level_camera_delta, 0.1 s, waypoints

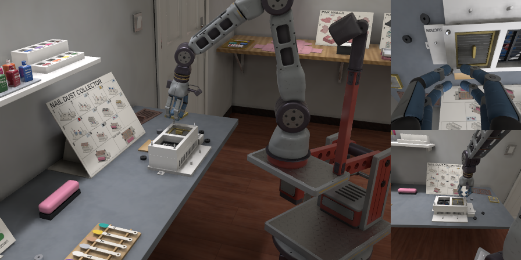R -81 610 1534, -17 98 6, -35 0 -94, 16, tips 18 -16 146, 18 16 146, -18 16 146, -18 -16 147. Base. Camera 1530, 0 40 92, 100 0 0

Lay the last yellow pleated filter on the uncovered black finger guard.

R496496562500498500499t500501500i500500500m500500500r500500500 B499500500
